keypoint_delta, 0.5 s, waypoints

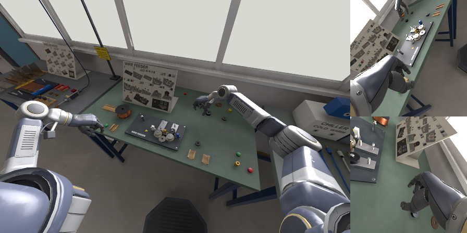R 157 548 524, 0 100 0, -68 0 73, 32, tips 15 14 124, 15 79 125, 6 43 74, -10 40 66, -22 39 60. L -400 508 331, 0 100 0, -84 0 -54, 11, tips 14 -28 124, 15 -66 125, 6 -43 74, -10 -40 66, -21 -40 59. Base. Head 6 49. Camera 640, 0 75 66, 100 0 0

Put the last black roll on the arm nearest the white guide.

R584518558490499486511500511t500500500i500500500m500500500r500500499l500500499 L500500500496500498504500503t500500500i500500500m500500500r500500499l500500500 B500500500 E500500
